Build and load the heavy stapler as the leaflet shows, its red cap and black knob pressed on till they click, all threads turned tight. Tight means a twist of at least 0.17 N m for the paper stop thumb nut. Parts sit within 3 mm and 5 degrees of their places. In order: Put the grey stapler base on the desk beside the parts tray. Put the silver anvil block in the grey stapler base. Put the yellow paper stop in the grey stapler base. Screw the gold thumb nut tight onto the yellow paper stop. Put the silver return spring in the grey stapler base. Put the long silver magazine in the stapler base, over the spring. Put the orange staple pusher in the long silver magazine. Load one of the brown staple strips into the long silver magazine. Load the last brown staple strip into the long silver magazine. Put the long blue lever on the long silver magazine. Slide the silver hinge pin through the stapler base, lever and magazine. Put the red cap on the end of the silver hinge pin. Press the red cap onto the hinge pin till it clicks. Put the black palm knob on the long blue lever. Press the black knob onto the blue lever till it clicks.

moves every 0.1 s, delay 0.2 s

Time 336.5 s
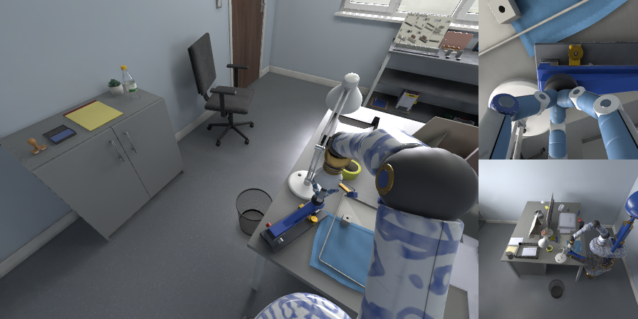C545 R572659363502600500400502496000t500492643i505502642m494502642e558554295 E531546

Ri483491489
R498519499t500514492i482490487m518490487
Rt500516491i480489486m520489486
hold
Rt500517490i479488484m521489484
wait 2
R498514499
R498509499
R498504499i478488483m522488483
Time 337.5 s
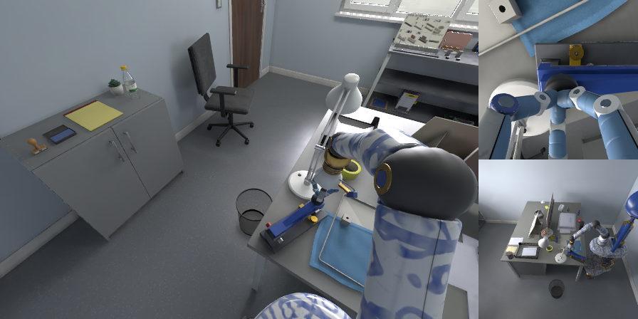C545 R572659363502600500400502497000t500493643i505502642m495502642e558554296 E531546

R499500499
R499495499i479488484m521489484
R499492499t500516490i480489485m520490485
R500493500t500507495i489495492m511495492
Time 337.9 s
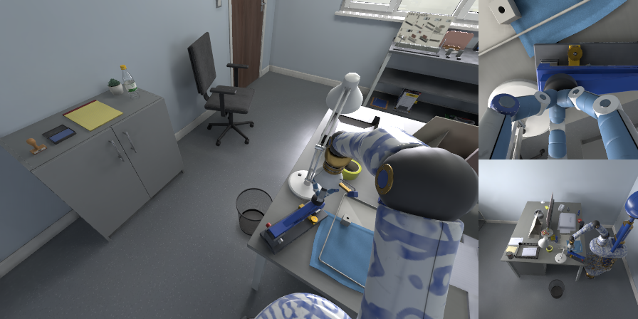C545 R572658362501600499400501496000t500493643i505502642m495502642e558554294 E531546

Rt500488501i509506501m491506501
R500500500t500474503i523514504m477514504
Rt500474503i524515504m476515504
hold
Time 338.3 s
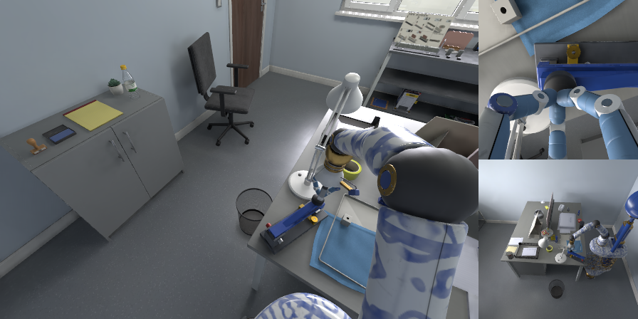C545 R572656362501600499400501496003t500488643i507504642m492504642e558553293 E531546

hold
Ri504502500
R500502500
R500508499
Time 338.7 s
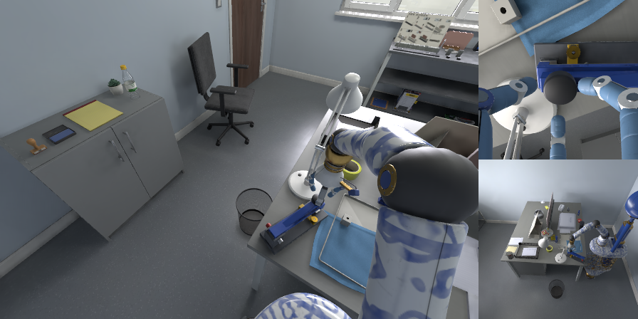C545 R572656362501600499400501496053t500465646i529517646m470517646e558553293 E531546

R500514497
R501514497
R501510499
R500505500
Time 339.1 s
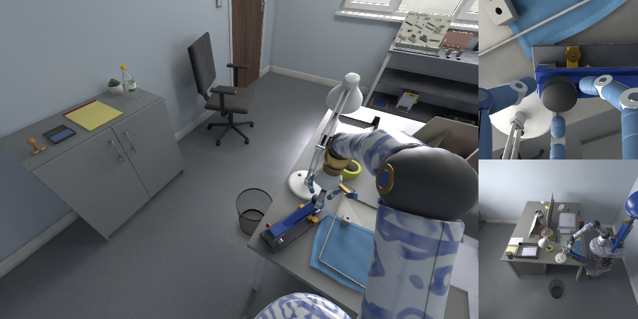C545 R572661361501600499400501496054t500465646i530517646m470517646e558554295 E531546

hold
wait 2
Rt500501500i498499500m501499500
R500500501t500505499i493496498m507496498
Rt500505500i496498500m504498500
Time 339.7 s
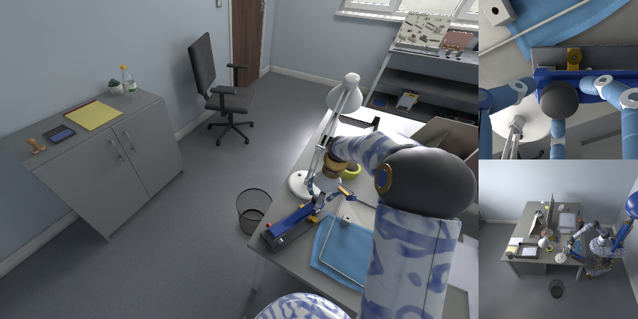C545 R572662361501600499400501496054t500465646i530517646m470517646e558555295 E531546

Ri496498500
Rt500503501i498499501m498501501
Rt500504501i497498501
Rt500505500i496498500
Rt500506500i501500500m499501500
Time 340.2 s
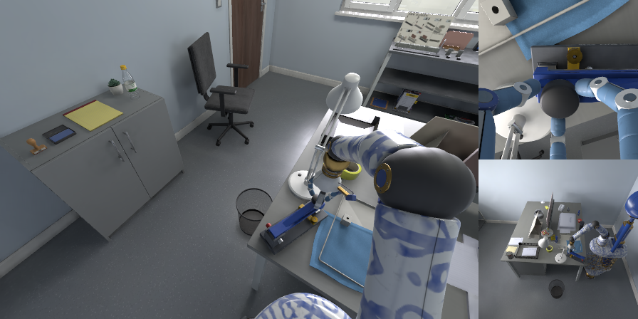C545 R572662362501600499400501496045t500470646i526515646m473516646e558555295 E531546

Rt500506500
Rt500504499i494496498m505497499
R499500500t500509496i486492495m513493496
Rt500511494i483490493m515491494
Rt500510495i486492494m513493495
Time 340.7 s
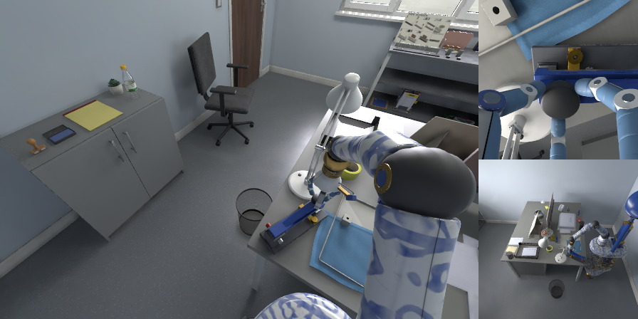C545 R572662362501600499400501496042t500476647i525514647m472516646e558555295 E531546

Ri487493495
Rm512494496
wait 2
R500499500
R500498500
hold
R500498500
hold
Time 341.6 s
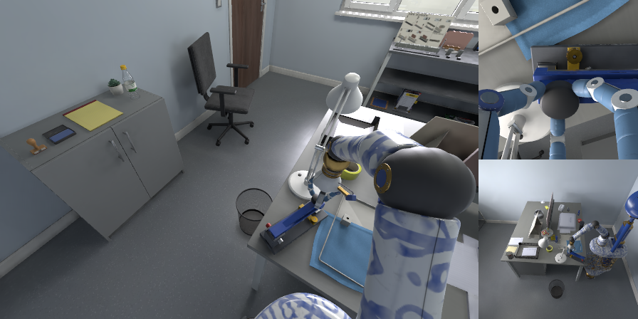C545 R572662362501600499400501496038t500476646i524512646m473515646e558555295 E531546

hold
R500497500
R500496500
Rt500510496i485492494m513492495
hold
